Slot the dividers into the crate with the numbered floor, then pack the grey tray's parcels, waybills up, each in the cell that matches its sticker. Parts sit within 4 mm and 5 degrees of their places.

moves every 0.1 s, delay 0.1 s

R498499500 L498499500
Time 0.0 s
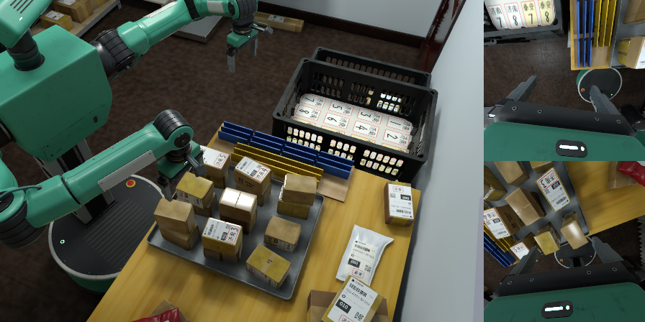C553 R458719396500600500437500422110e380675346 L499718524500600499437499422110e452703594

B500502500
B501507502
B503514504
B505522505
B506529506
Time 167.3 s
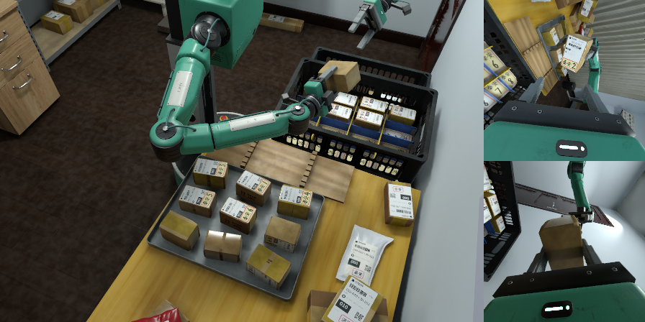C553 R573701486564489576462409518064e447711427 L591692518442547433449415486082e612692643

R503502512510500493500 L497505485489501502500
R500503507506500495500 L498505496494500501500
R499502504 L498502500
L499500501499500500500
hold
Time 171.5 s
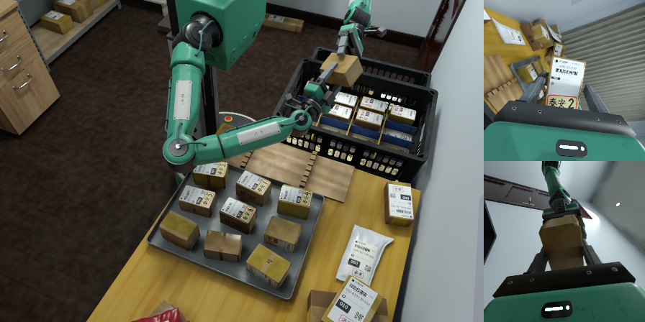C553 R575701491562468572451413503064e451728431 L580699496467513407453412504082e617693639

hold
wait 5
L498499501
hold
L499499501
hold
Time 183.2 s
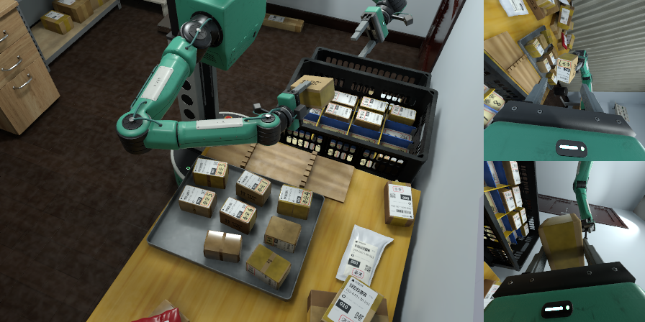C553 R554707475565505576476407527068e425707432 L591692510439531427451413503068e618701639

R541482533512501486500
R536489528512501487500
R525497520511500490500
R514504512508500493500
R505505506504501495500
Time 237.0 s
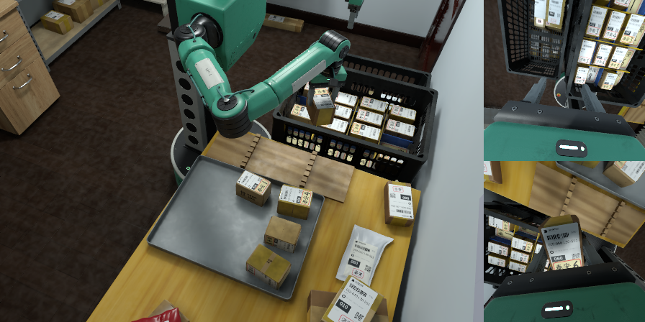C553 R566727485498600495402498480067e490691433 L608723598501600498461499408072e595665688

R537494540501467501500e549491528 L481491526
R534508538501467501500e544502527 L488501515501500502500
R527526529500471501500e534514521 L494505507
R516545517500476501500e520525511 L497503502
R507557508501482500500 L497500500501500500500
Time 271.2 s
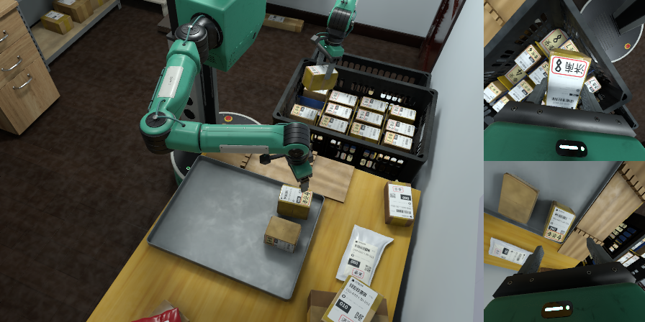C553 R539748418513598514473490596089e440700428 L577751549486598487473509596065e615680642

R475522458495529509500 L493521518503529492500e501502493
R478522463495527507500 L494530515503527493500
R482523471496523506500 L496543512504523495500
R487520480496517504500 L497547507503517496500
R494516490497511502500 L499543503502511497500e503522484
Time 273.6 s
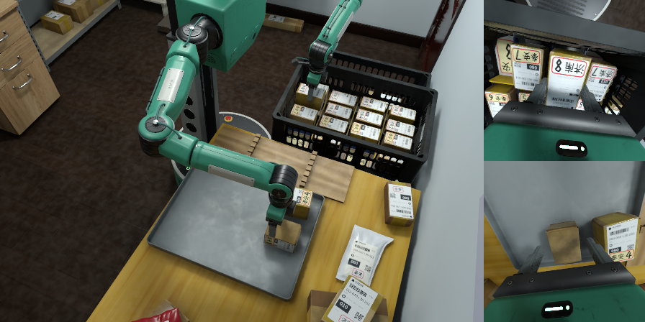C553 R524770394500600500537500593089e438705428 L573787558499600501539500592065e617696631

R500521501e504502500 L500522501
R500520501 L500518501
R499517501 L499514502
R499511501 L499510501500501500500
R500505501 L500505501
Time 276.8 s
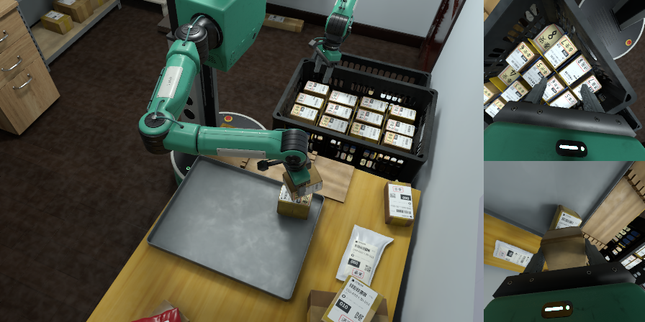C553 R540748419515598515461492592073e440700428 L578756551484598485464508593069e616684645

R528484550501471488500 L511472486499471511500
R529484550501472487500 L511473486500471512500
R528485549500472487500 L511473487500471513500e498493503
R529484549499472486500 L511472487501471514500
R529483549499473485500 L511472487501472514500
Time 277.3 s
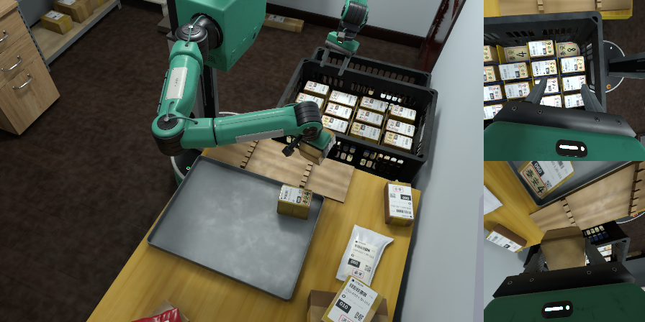C553 R558739449527592528415509552073e451701427 L585739542473592472416491554069e615680649

R528483549498473484500e526502500 L511473486502472514500
R528484549497473483500e528501501 L511472486503472515500
R527484549497474483500e530503502 L511472486503473516500
R527484549497475483500e532504503 L511472487504474517500
R528483549496475482500e533503504 L511472487505475517500
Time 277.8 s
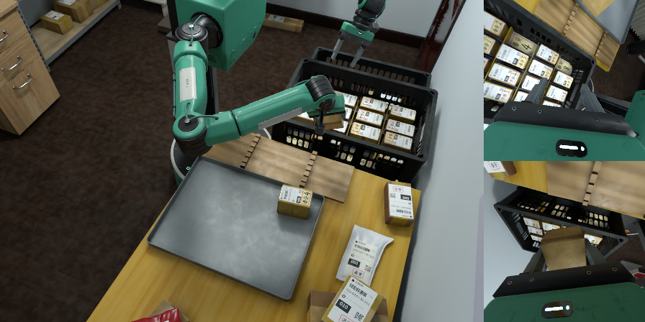C553 R573732473536585538407536509073e463702427 L591725535464585462407465508069e614676648

R528483549495475481500e533504505 L511472487505475518500
R527484548494476480500 L511473487505475519500
R526486547494478480500 L510474487506476519500e499493493
R523490542494480481500 L509480488506478518500e499493492
R518497533495483484500 L507489490506482516500
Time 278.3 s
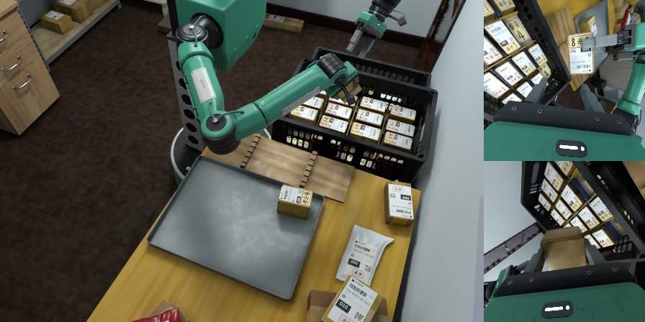C553 R588724499546575548432564464073e482704430 L597711527455576452432436463069e613672646

R512503522496487488500 L505497494504486512500
R506507512497492491500 L502504497502491507500
R502506506499495495500 L499506499501495504500
R499503503500498498500
L499500501
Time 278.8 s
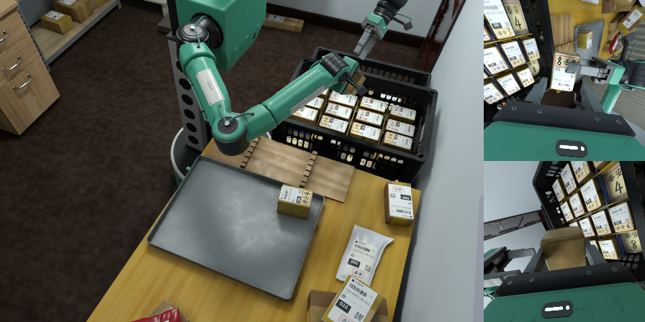C553 R594726508549569553453572449073e489709433 L599711524452571448453429448069e613673645

R499499500 L500500501500500500500
hold
L499499501
hold
hold
hold
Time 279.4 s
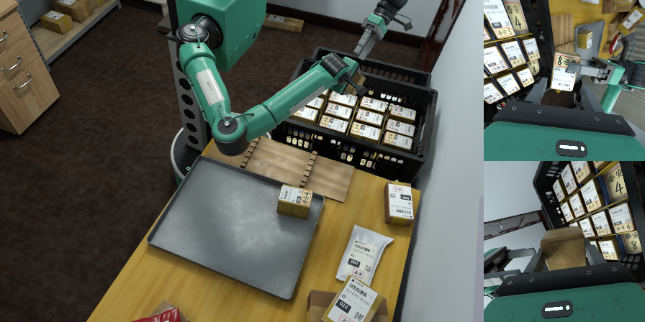C553 R594727508549569553453572449073e489709433 L600711524452571448453429447069e613673645

R498499500 L499499500
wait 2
L498499501
hold
L498499500500500500513
L496504497
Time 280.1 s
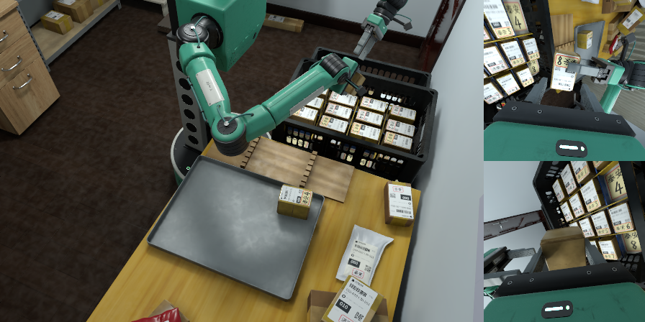C553 R593727508549569553453572449073e488709433 L599711524452571448453429447069e613673645

L492510494500501500500
L489514491e502503488
L487516489
L486516489
L488516490
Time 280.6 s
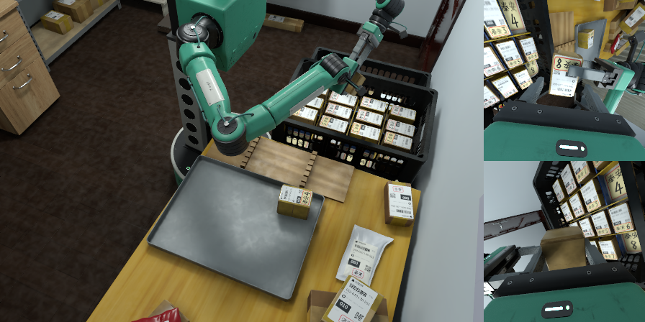C553 R593727507549569552453572449073e488709433 L595717520452571448453429448082e614674641

L491512491
L493508494
L496504498
L498501500
hold
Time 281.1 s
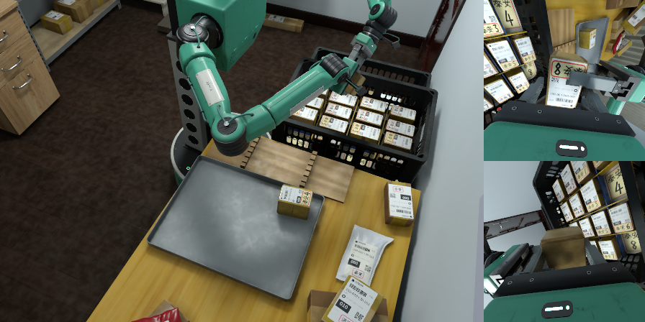C553 R593727507549569553453572449073e488709433 L591723516452571448453429448082e615677637

hold
L499499501500501499496
hold
L499499500500500500496
L499499500500500500496
hold
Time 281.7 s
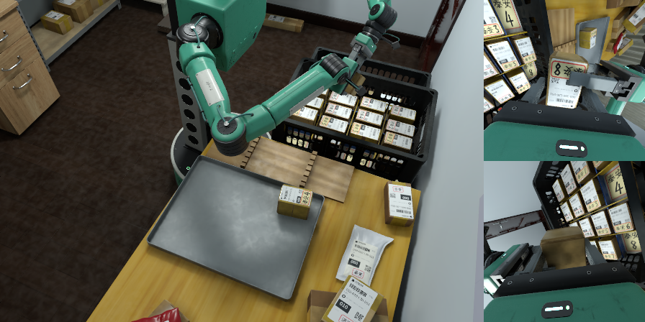C553 R593727507549569553453572449073e488709433 L591724515452571449452429448077e615677636

L499499501500500500496
hold
L500499501500499500496
hold
L499499501500500500496
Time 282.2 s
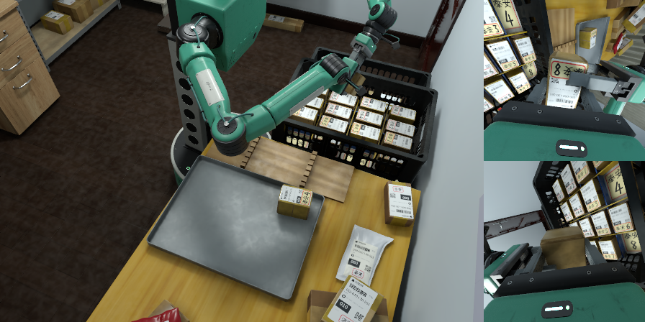C553 R593727507549569553453572449073e488709433 L591724515452571449452430448066e615677636

hold
L498499501499500500496
hold
L499499501500501500500
hold
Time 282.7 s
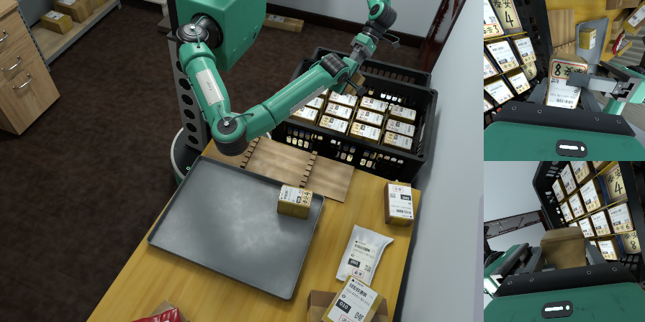C553 R593727507549570552453572449074e488709433 L591724515452571448452429448063e615677637

hold
R500499501500499500515
hold
R499499501500500500500 L499499501
hold
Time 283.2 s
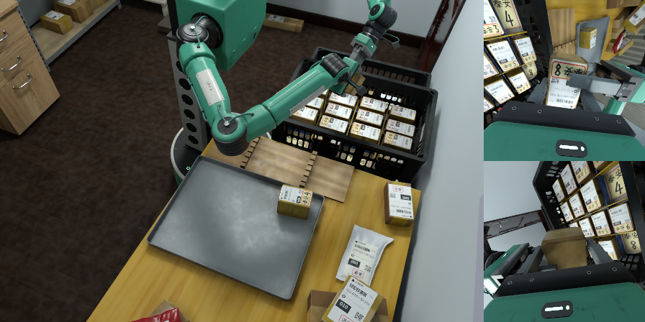C553 R594727507549569553453572449089e489709433 L591724515452571449452430448063e615677636

R498498500
R494493496
R489485491 L499497501
R485477486501501501500 L498492501498503497500
R483472483502504504500 L497488501497507493500e498492496
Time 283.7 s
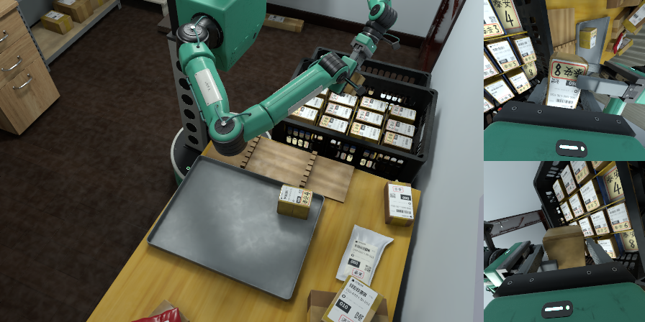C553 R591724505549569553453572449089e486708432 L591724515451571449452429448063e615677636

R483480481504512511500 L495489501495513488500
R484491478506519518500 L491493501494518484500
R484504473507522521500 L488501502493521482500
R482513469506523521500e482491496 L486508502493524481500e500500491
R480518466506525520500 L485512502493525481500e499498488
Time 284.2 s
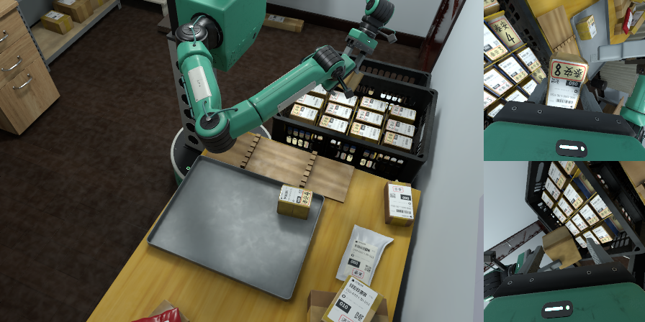C553 R581718491544577546422558476089e475700428 L587721516457578455421443476063e614673633

R480518465505525519500 L484511502494525481500
R480519466504526519500 L484511502494526482500
R480518467504526518500 L485511502495527483500
R480518466503527518500 L486511503495527483500
R480518466502527517500 L485511503496528484500e498498485
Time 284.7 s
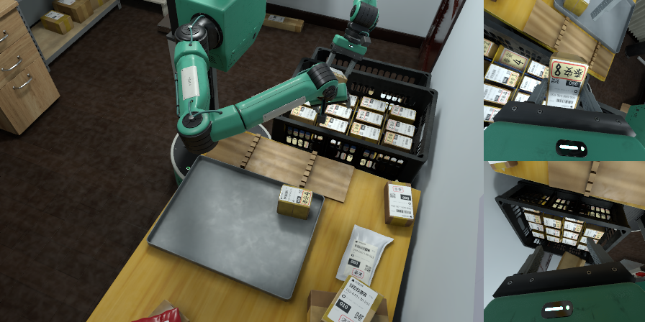C553 R571727474535587536406530519089e465699427 L579728516466587464406472521063e614673627

R480518467502528516500 L485511503497528485500
R480518466501528515500 L485510502497528485500
R480518466500529514500e488498500 L485510503498529486500
R481518466499529514500e490496500 L485511503499529487500
R480518466499529513500 L485511503499529487500
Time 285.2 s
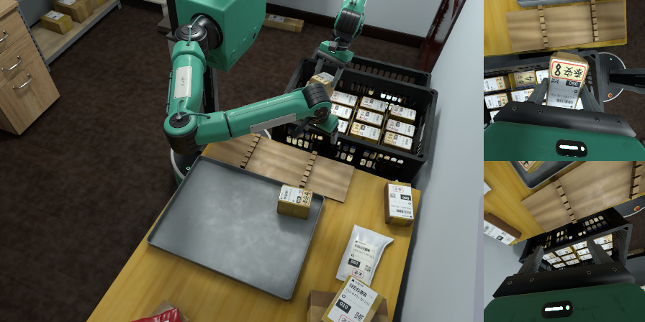C553 R560738454523594524426501568089e456699427 L571734517476594474428500570063e613673619

R480517466498530512500 L485511503500530488500e496500481
R480517466497530511500 L486510502501530489500e495500479
R480517467497530511500 L486510503501530489500e495501480
R481518468496530510500 L485511503502531490500e494502478
R481518469495530509500 L485515503503530491500e494504477
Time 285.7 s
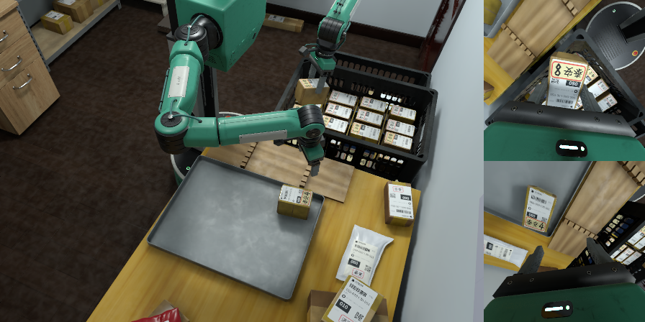C553 R549749434511599511477492597089e450699427 L563741518487598486480511597063e610673608

R484520473495526507500 L488529502503527493500e495513476
R488520480495521505500 L491544503503524494500e497523477
R493518489496515504500 L496554503502518496500e499528481
R497513495498509502500 L499557502501511497500e500530485
R499506499499504501500 L500551502500507498500e499529487
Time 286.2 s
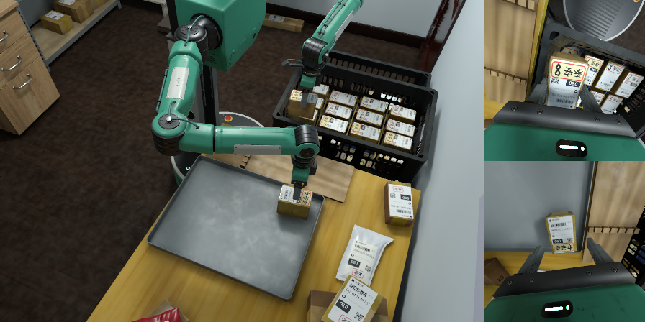C553 R542760421501600501522499597089e448700427 L558761518495600496529505595063e608681596

R499501501 L499542502500505499500e498525489
L499529502501504499500
L499518502
L500508501
hold
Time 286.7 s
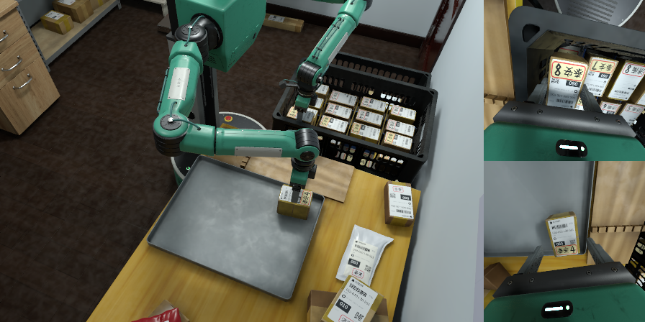C553 R541762420500600500526500597089e449701427 L557783519498600498538503592063e607693591

hold
hold
L500499501500501500500
R499499501500501500500
R500499502
L499498501
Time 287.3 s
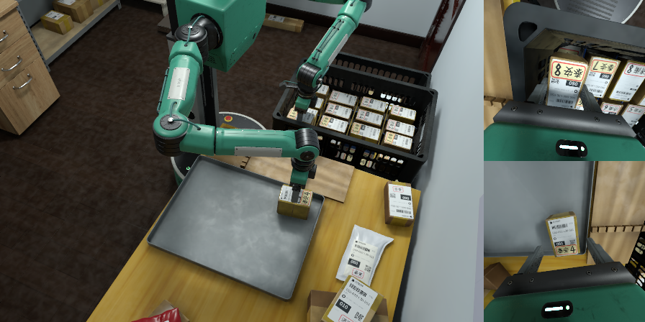C553 R541762420500600500527500596089e449701427 L558784519498600498539503592063e607693591

hold
hold
hold
R500507501 L500506502499499500500
R500517501499499499500 L501514502
R499524501 L501520502
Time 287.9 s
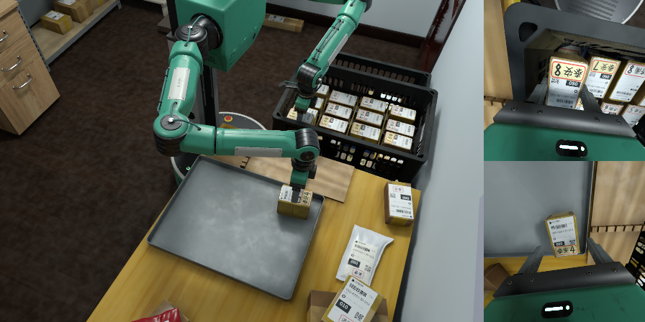C553 R542763420500600500527500596089e449701427 L558785519498600497538504592063e607694591

R499525501 L500523501500500501500
R500521501 L499521501
R500515502 L499518501e498510496
R499508502 L499514501
L499510501
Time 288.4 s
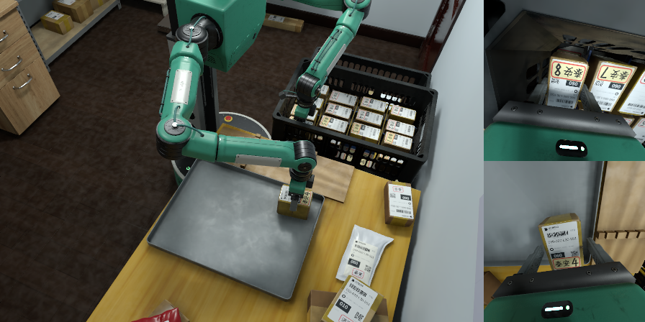C553 R542776420501600499526500597089e450705427 L558797519497600497538504592063e607701590

R499499501 L500504501
L500501502
hold
hold
L500499501
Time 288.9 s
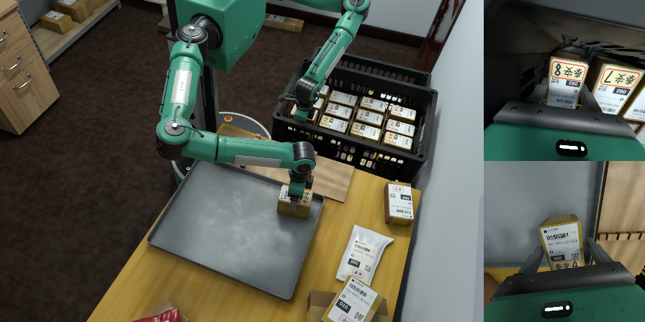C553 R541777420501600499526500597089e449706427 L558800519497600497538504592063e606703589

hold
R500498501500500500496 L500500501500500500510
L500500501500500500505
R500499501500500500496
hold
R500499502500500500496
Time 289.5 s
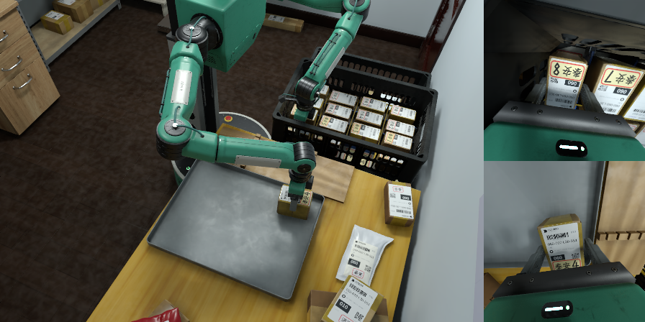C553 R542777420501600500526500597081e450706427 L558800519497600497538504592068e606703589

hold
R499498501500500500496
hold
R500498501500500500496
R500499501
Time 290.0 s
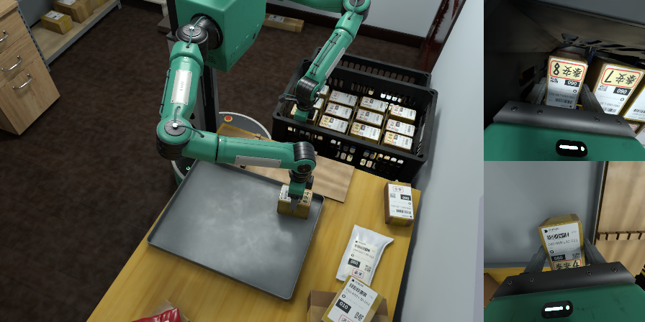C553 R541777420501600500526500597073e450706427 L558800519497600497538504592068e606703589

R500497501500500500496 L499497501
R499490501 L499489501
R499480501 L500479501
R499468502499499500500 L500469501
R500458502499496500500 L500462503
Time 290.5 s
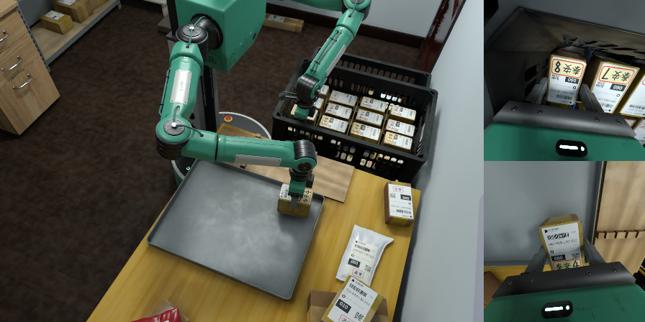C553 R541773420500600500526500597070e449705427 L558795519497600497538504592068e607701590

R500448501499488500500e501484500 L505456514e505471515
R500442501500480500500e503482500 L511455526501500500500
R500438502500475501500e506484500 L517458537
R501440502499472501500e509485500 L520462544501500500500
R505444505499470500500e513485500 L522465547
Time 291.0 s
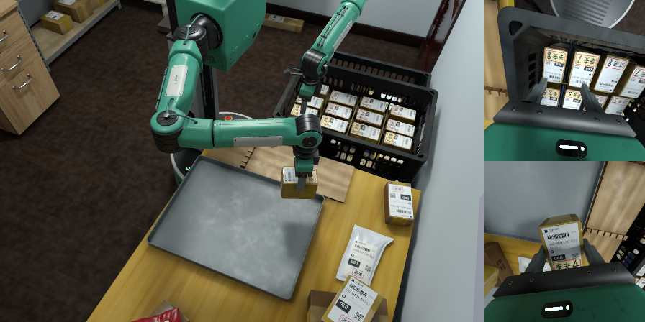C553 R541745420500600499498501600070e449696427 L563773529497600498538503592068e611685603

R509450510500469501500e516483501 L522466548
R515461517499469501500 L522466549501501500500
R523471523499469501500 L523466548
R531483531500469501500 L523465548501500499500e495486561
R536494537500469501500 L522466548e491487562
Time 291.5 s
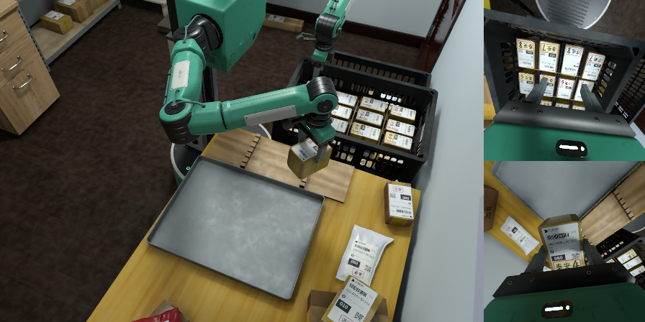C553 R548721427500600498442502582070e458688427 L575753554497600498539503592068e614674637

R539499541500469500500 L522466548e486491562
R541502542500470500500 L522466548
R541502543500470500500 L523466548501500500500
R541502543500470501500 L523466549
R541503542500470501500 L522466548502500500500e476505552
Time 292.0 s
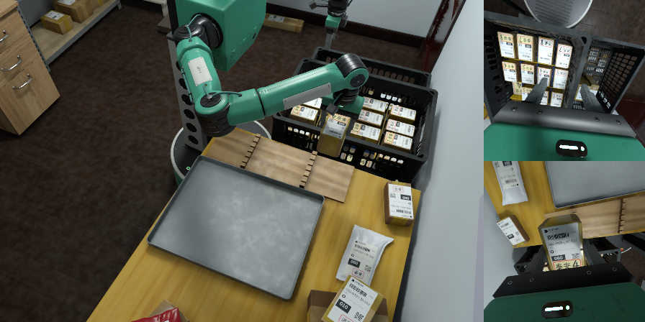C553 R571721449500600498406500535070e482686431 L588734580498600498539502592068e606671672

R541503542500470500500 L522468547
R541503541500470500500 L520474542
R541503542500470501500 L517482536
R540504542500470501500 L511495525
R540506541500469501500 L505504513
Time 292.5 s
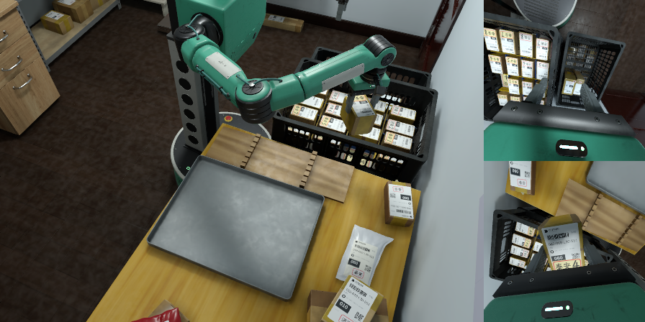C553 R595723472499600497403498477070e509685443 L599720604498600499540502592068e593677696

R538513538500469501500 L502504505
R533524534500471500500 L500501501501500499500
R524538525500475500500
R514549514500479500500 L498499499
R505556506501483500500
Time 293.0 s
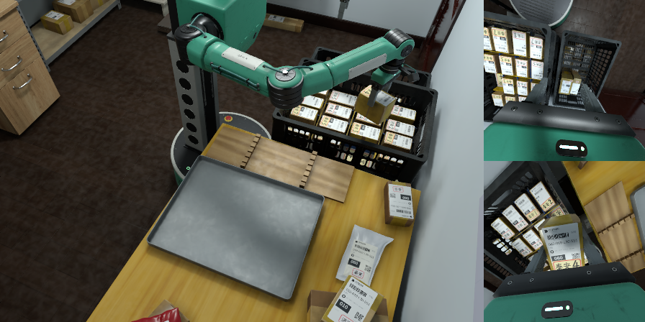C553 R615735492498600496430496429070e529690460 L601721608499600500539501592068e592680699

R500558501500487500500
R498557499500489500500
R498555499500489501500
R498549499500491501500
R498540500500493500500
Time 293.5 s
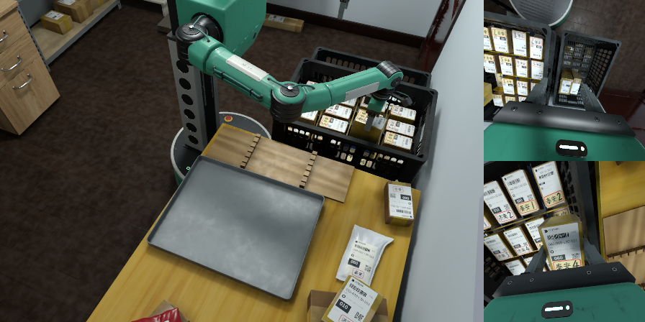C553 R617767493498600496452495412070e531707461 L601721608499600500539500592068e592680699

R498526500500495500500
R498515499500496500500
R499507499
hold
hold
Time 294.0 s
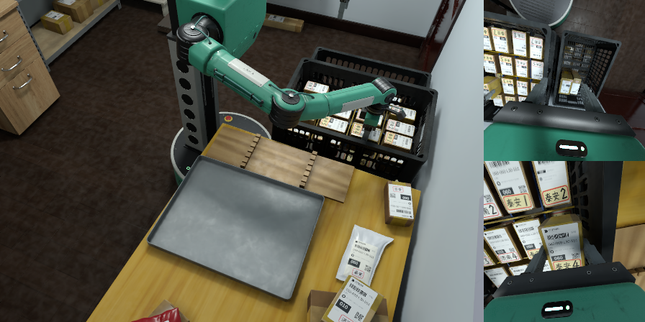C553 R617782493498600496460495408070e531714463 L601721608499600500539500592068e592680699

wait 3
R498498499 L498499499
hold
R498498499 L498499499
hold
hold
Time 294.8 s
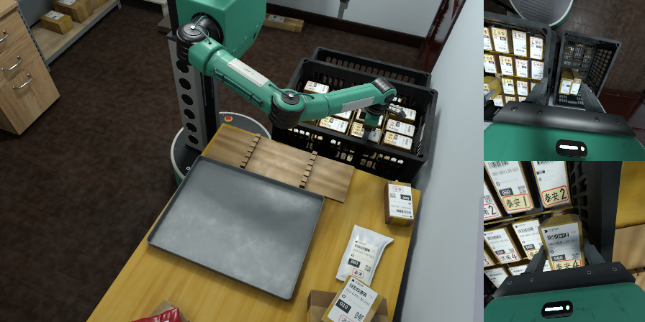C553 R616781493498600496460495408070e531714462 L601721608499600500539500592068e592680699

R499506499
R498514499499499499500
R498521499
R499523499
R499522500
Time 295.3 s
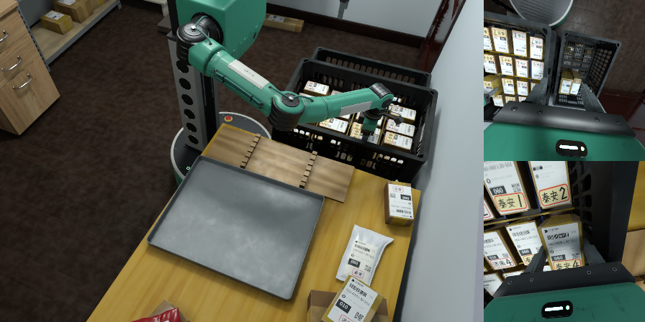C553 R616789492499600495461495408070e531717463 L601721608499600500539500592068e592680699

R499518500
R498514500
R498510499
R499505500
R499501500
